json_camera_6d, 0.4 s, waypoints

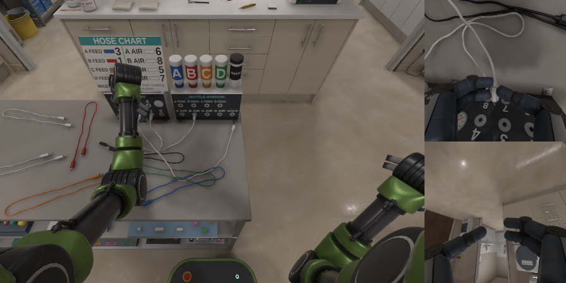R 584 74 626, 32 -8 94, -91 -30 28, 26, tips 0 -22 130, 12 21 131, -12 21 131. L -297 -88 844, 17 52 84, -98 1 20, 4, tips 0 10 126, 12 -11 130, -12 -12 131. Base. Head 0 54. Camera 1566, 0 -58 -82
{"right": {"position": [0.584, 0.074, 0.626], "rotation": [-0.262, 0.949, 0.174, -0.910, -0.303, 0.284], "gripper": 0.026, "thumb": [0.000, -0.022, 0.130], "index": [0.012, 0.021, 0.131], "middle": [-0.012, 0.021, 0.131]}, "left": {"position": [-0.297, -0.088, 0.844], "rotation": [-0.091, 0.856, -0.509, -0.980, 0.013, 0.197], "gripper": 0.004, "thumb": [0.000, 0.010, 0.126], "index": [0.012, -0.011, 0.130], "middle": [-0.012, -0.012, 0.131]}, "base": [0.000, 0.000, 0.000], "head": [-0.002, 0.950]}

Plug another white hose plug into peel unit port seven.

{"right": {"position": [0.584, 0.074, 0.626], "rotation": [-0.263, 0.949, 0.173, -0.909, -0.304, 0.284], "gripper": 0.026, "thumb": [0.000, -0.022, 0.129], "index": [0.012, 0.022, 0.131], "middle": [-0.012, 0.022, 0.131]}, "left": {"position": [-0.316, -0.082, 0.895], "rotation": [-0.073, 0.861, -0.503, -0.982, 0.026, 0.187], "gripper": 0.000, "thumb": [0.000, -0.005, 0.116], "index": [0.012, 0.004, 0.121], "middle": [-0.012, 0.004, 0.121]}, "base": [0.000, 0.000, 0.000], "head": [0.001, 0.950]}
